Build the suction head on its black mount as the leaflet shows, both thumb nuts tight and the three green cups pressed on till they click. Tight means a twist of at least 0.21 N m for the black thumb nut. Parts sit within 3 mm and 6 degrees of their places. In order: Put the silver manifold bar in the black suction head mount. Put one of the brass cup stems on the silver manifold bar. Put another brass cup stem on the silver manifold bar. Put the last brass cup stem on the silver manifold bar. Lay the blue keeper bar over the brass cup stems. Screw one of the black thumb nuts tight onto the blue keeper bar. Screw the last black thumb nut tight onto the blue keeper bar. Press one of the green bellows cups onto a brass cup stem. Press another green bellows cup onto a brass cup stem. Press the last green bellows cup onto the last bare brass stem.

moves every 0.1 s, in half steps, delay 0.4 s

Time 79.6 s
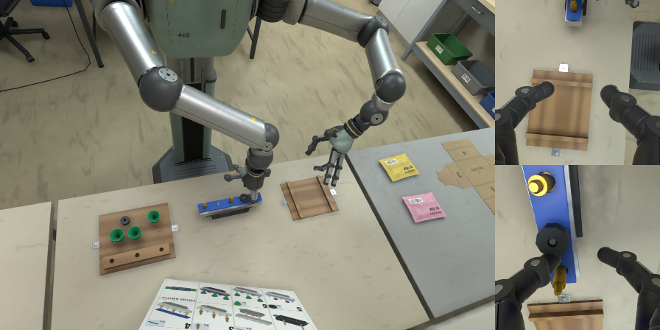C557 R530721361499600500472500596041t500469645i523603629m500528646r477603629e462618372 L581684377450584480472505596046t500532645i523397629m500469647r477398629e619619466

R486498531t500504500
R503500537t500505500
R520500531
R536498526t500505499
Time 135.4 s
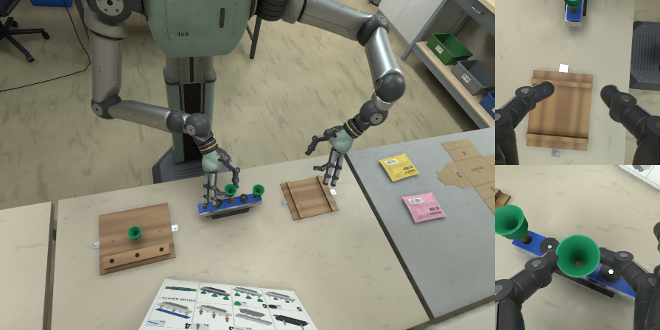C557 R515708356550566444427498432031t500475644i523578645m500524646r477586642e405693421 L580684377450584481472505596046t500532645i523397629m500469647r477398629e619618466

R497502501
hold
hold
R497504501
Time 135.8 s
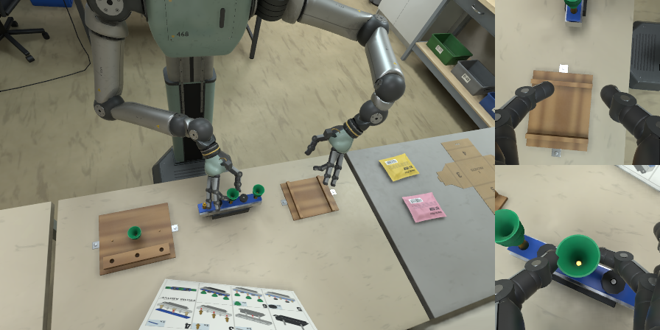C557 R516711355550566444427498432031t500475644i523578645m500524646r477586642e405693421 L580684377450584480472505596046t500532645i523397629m500469647r477398629e619618466

R497512501
R497516503
R497518503
R497524501
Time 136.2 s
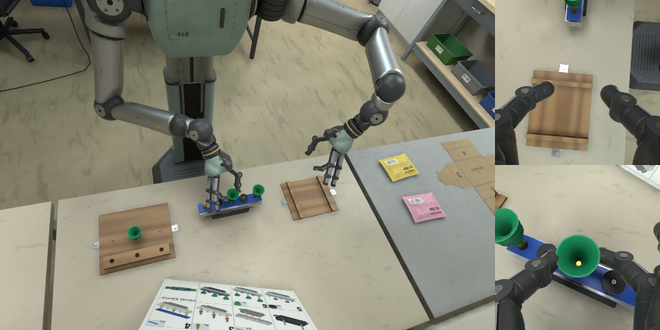C557 R516711355550566444427498432031t500475644i523578645m500524646r477586642e405693421 L580684377450584481472505596046t500532645i523397629m500469647r477398629e619618466

R497528501
R496528501
R496526501
hold
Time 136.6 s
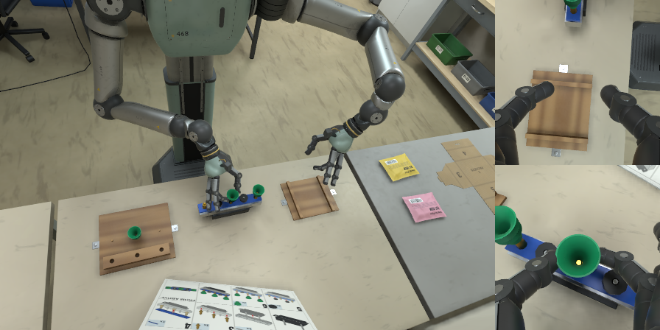C557 R516712355551565443427498432031t500476643i523578645m500524646r477586642e405692422 L580683378450584480472506596046t500532645i523397629m500469647r477398629e619618466

hold
R497514501t500522492m500465485
R497504501t500508498m500487497e502500494
R499502502t500499500m500499500
R497500501m500499500
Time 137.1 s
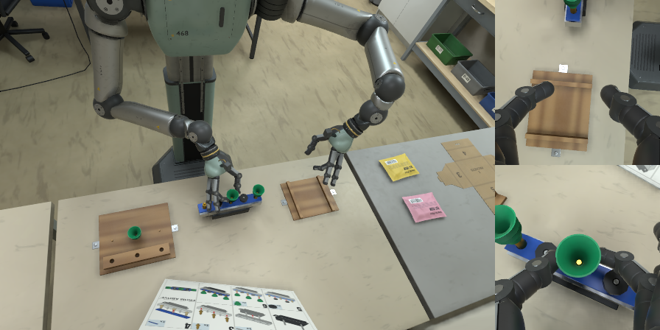C557 R516713355551564443427498432031t500476643i523578645m500524645r477586642e404693422 L580684378450584480472505596046t500532645i523397629m500469647r477398629e619618465

Rt500499500m500499500
R499496502m500500499
R499482502t500498500m500502500
R496466501t500492500i500508496m500507500r500505496
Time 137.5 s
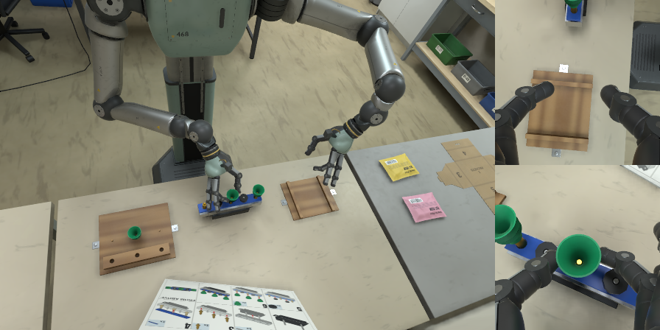C557 R516713355550566444427498432035t500474644i523578645m500526646r477586642e405693421 L580684377450584481472505596046t500532645i523397629m500469647r477398629e619618466

R478448495500502500500t500489501i500514492m500508500r500509494
R459444489500504500500i500517489r500510493
R433470479501508498500t500495501i500513491m500503500r500511492
R415502469501510498500t500499500i500511492r500506495e474508550
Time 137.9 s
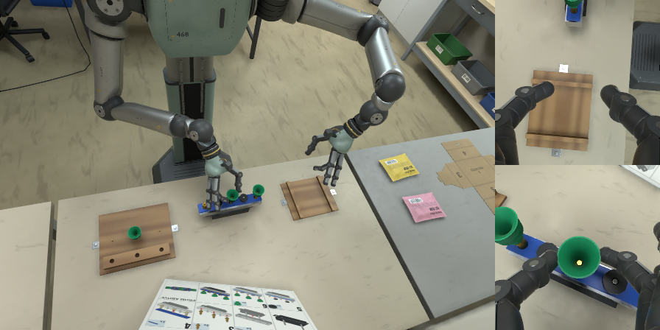C557 R516709355550566444427498432040t500471644i523579645m500529646r477586642e405693421 L580684377450584481472505596046t500532645i523397629m500469647r477398629e619618466

R406516466500512500500r500507494e469504551
R402520465500512500500i500505496e476504551
R406518466501512498500i500504497e483502547
R404518464501512498500e484500539
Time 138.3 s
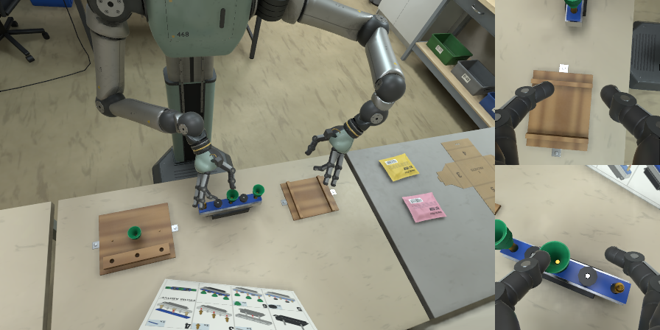C557 R503703350548566442423499436054t500463645i523596634m500535646r477598633e403694429 L580684377450584480472505596046t500532645i523397629m500469647r477398629e619618466

R404518464500512500500
R404520466502512501500
R404518466502512501500
R406518466501512498500e473492506
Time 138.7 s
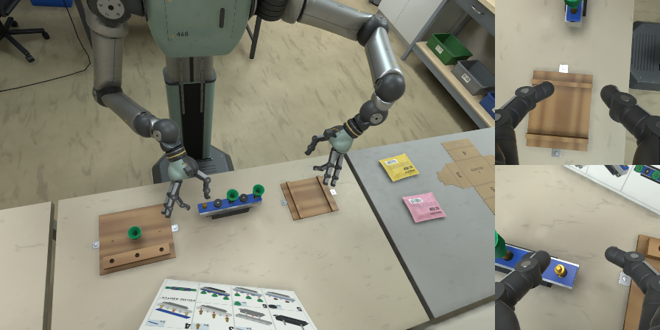C557 R482707342543566438418499443053t500464645i523603629m500535646r477602630e398695440 L580684377450584480472505596046t500532645i523397629m500469647r477398629e619618466

R406522466501512498500
R408524467500512500500
R413530469500510500500
R421536471500506500500
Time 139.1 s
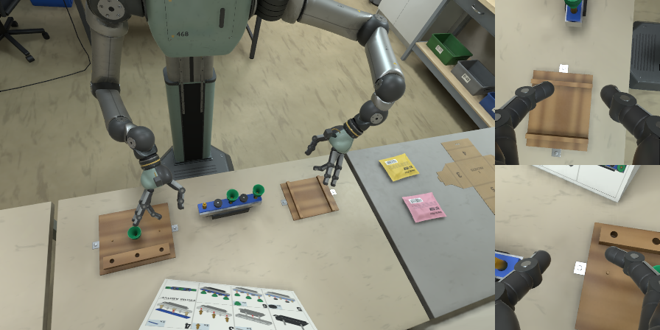C557 R462712334537566435413500451053t500464644i523603629m500535646r477602630e393694444 L580684377450584481472505596046t500532645i523397629m500469647r477398629e619618466

R441530480500504500500
R464518489
R481510494
hold
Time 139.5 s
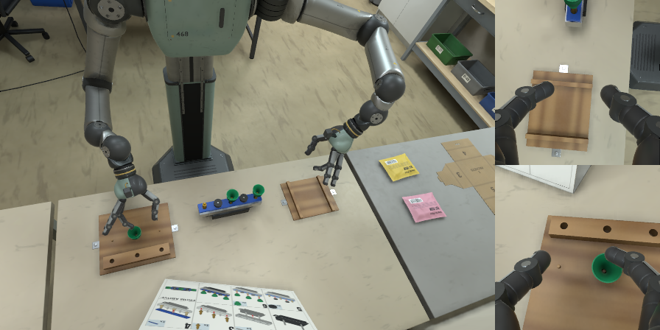C557 R443719327533566433410501457053t500464644i523603629m500535646r477602630e387692445 L580684377450584481472505596046t500532645i523397629m500469647r477398629e619618466

hold
hold
R499510502
R499524502e497500501
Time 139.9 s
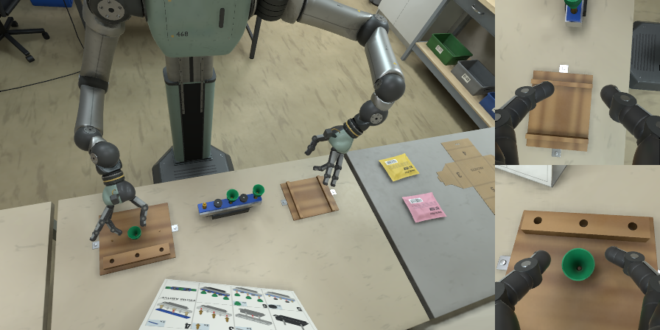C557 R438722325532566433409501458053t500464644i523603629m500535646r477602630e386691445 L580684377450584481472505596046t500532645i523397629m500469647r477398629e619618466

R499538502
R500544500t500501500m500499500
R499538502t500505500m500495500
R499522502499500502500t500508500m500492500
R497510501t500511500m500489500
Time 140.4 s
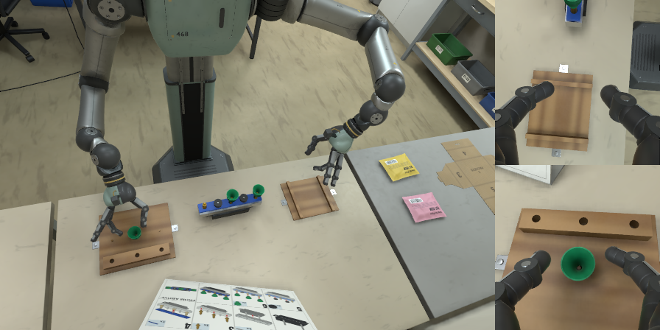C557 R438726325532567433409501458053t500464644i523603629m500535646r477602630e386691446 L580684377450584481472505596046t500532645i523397629m500469647r477398629e619618466

Rt500511500m500489500
Rt500507499i500499501m500489498r500499500
Rt500517494i500496503m500474490r500497503
Rt500527488i500493506m500460479r500494505
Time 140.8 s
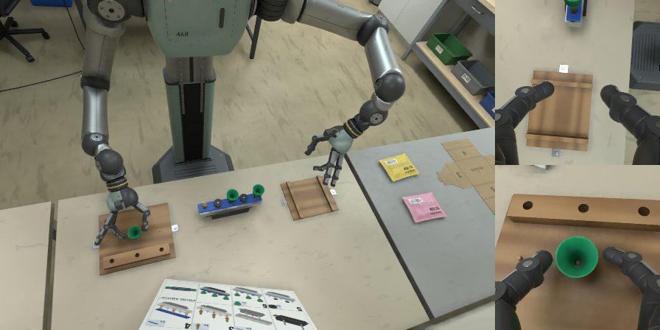C557 R439733325532567433410500457044t500468645i523603629m500530646r477602630e387692447 L580684377450584481472505596046t500532645i523397629m500469647r477398629e619618466

Rt500529487i500494505m500458477r500494505
R499496502t500530486i500494505m500457476r500494505
R499486502t500530487i500494505r500494505
R499472502t500529487i500493505r500493505
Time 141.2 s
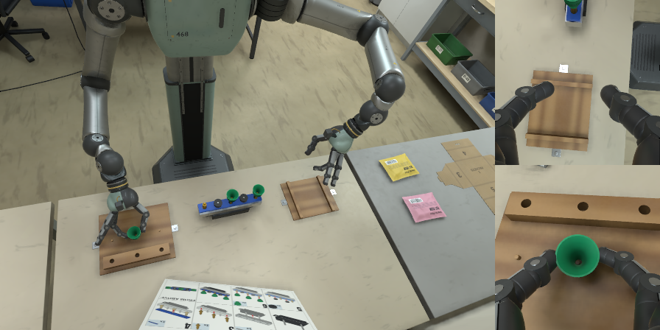C557 R438733325532567433409500457032t500474645i523600631m500524646r477601631e387692447 L580684377450584481472505596046t500532645i523397629m500469647r477398629e619618466

R503450505
R511436512501498498500
R537448530501494498500r500497502e501500498
R563464547500490500500r500496502e508502509
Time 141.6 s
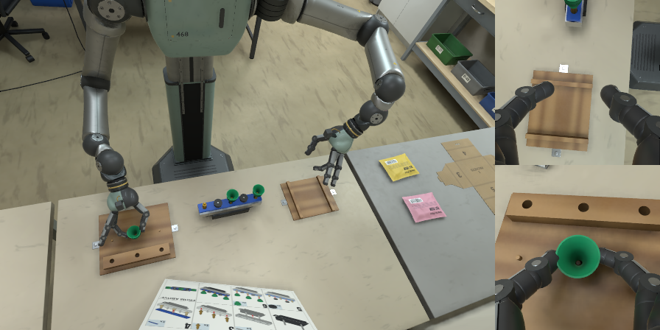C557 R439731325531567433409500458031t500475644i523594637m500524645r477594637e387692447 L580684377450584481472505596046t500532645i523397629m500469647r477398629e619618466

R574474557500490500500e516506516
R576474559500490500500
R576476559500488500500r500497502
R578476558500488500500r500496502
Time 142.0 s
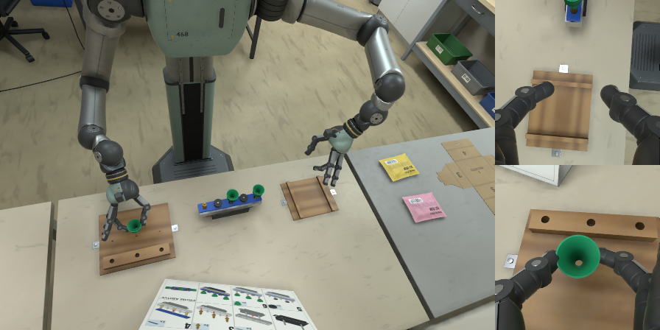C557 R444720330534567434411500455031t500475644i523586642m500524645r477588640e387692447 L580684377450584481472505596046t500532645i523397629m500469647r477398629e619618466

R575476555500490500500
R576476557500490500500e518504508
R574476559500488500500e510502501
R567478553500490500500r500498501e508502496
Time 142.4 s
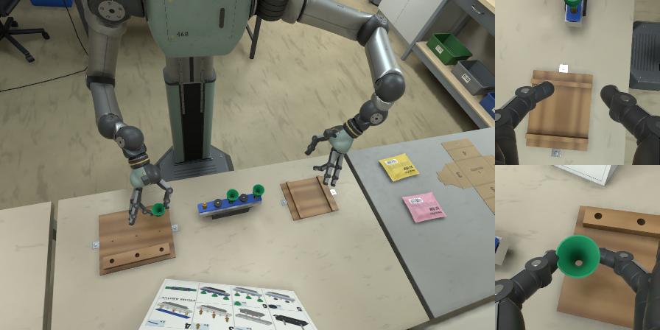C557 R462714342539567436415500448031t500475644i523586642m500524645r477584643e392693451 L580684377450584481472505596046t500532645i523397629m500469647r477398629e619618466

R551484539500492500500e505502491
R531490527e501502490
R513496512
R503498505
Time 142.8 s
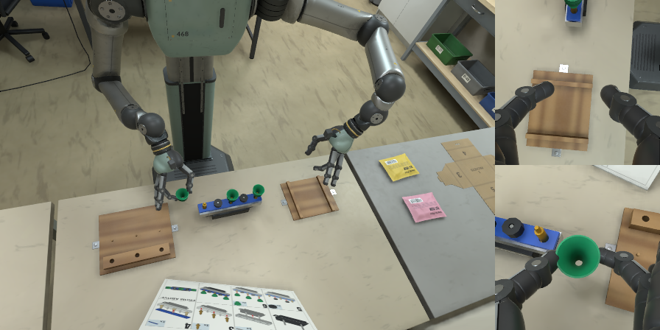C557 R478709354543567440419500441031t500475644i523586642m500524645r477581644e395694453 L580684377450584481472505596046t500532645i523397629m500469647r477398629e619618466

hold
hold
hold
R507500490
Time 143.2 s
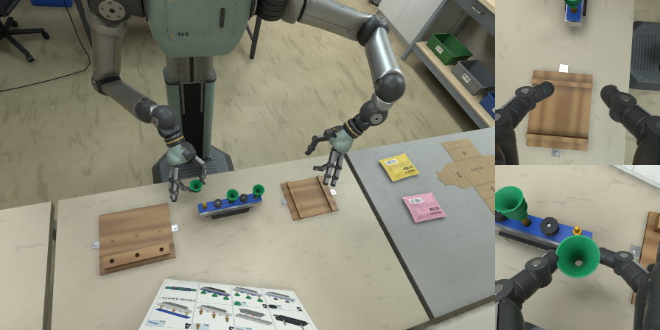C557 R485707359545567441421500439031t500475644i523586642m500524645r477579645e394694451 L580684377450584481472505596046t500532645i523397629m500469647r477398629e619618466

R519502474
R531504462498498499500
R535504454
R525506466
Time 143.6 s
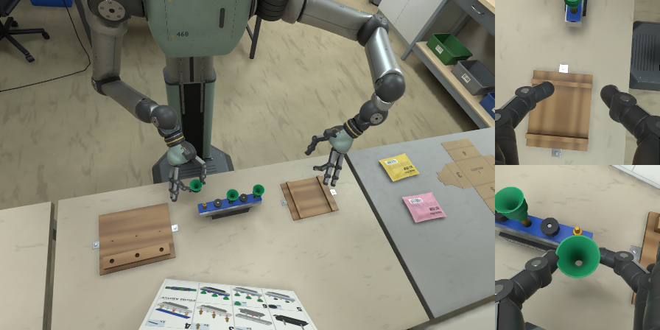C557 R486707358545567441421500439031t500475644i523586642m500524645r477579645e396694450 L580684377450584480472505596046t500532645i523397629m500469647r477398629e619618466

R512510483
R501512496e495498484
R498510499e490496486
R497506501e496498492
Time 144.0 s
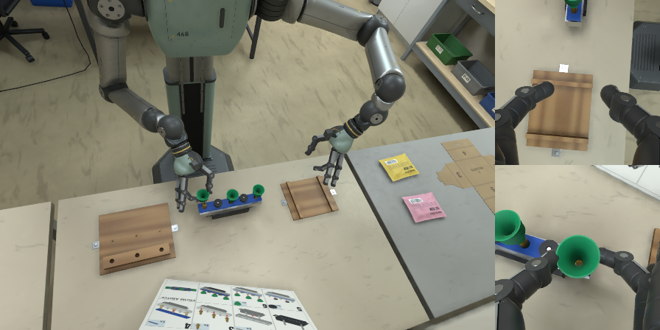C557 R493709349546567441421499438031t500475644i523586642m500524645r477579645e404696443 L580684377450584481472505596046t500532645i523397629m500469647r477398629e619618466

R499502502e503500499
Re504500499
hold
hold
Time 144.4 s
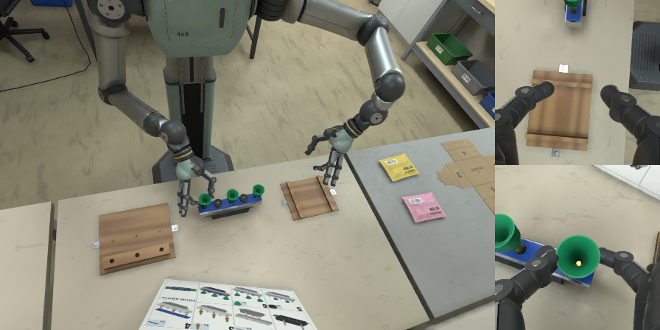C557 R493711348546567441421499438031t500475644i523586642m500524645r477579645e402696441 L580684377450584480472505596046t500532645i523397629m500469647r477398629e619618466

R497504501
R497512501
R497516501
R497520501
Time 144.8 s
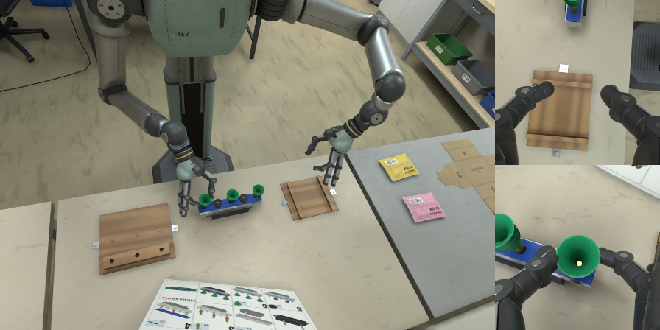C557 R493711348546567441421499438031t500475644i523586642m500524645r477579645e402696442 L580684377450584481472505596046t500532645i523397629m500469647r477398629e619618466

R497526501501500503500
R497530501
R496530501
hold
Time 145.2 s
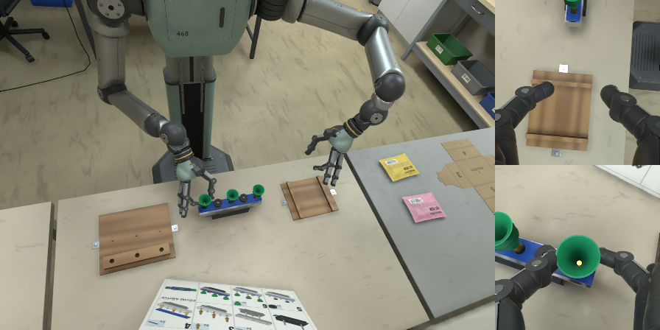C557 R494712348546565440421499438031t500476644i523586642m500524645r477579645e402696442 L580683378450584480472505596046t500532645i523397629m500469647r477398629e619618466

R497528501
hold
hold
hold
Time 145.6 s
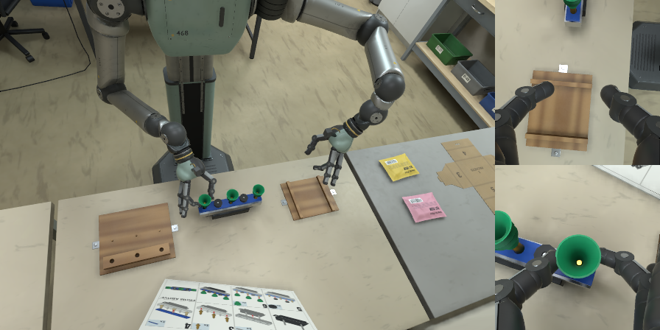C557 R494713348546565440421499438030t500476643i523586642m500524645r477579645e401696442 L580684378450584480472505596046t500532645i523397629m500469647r477398629e619618465

Re487496488
Re467490465
Re455482448
Re455478444
Re457476443
Re461474444
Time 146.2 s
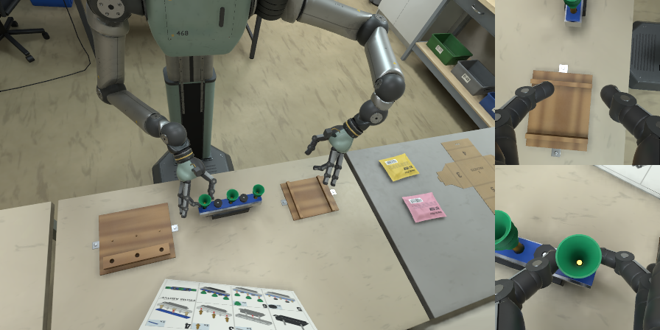C557 R494713348546565440421499438030t500476643i523586642m500524645r477579645e398695438 L580684378450584480472505596046t500532645i523397629m500469647r477398629e618618465

R497520501t500516495i500501499m500474491e473476454
R497508501t500501500i500501500m500497500e491488476
R499502502t500499500m500500501e502498492
R499500502
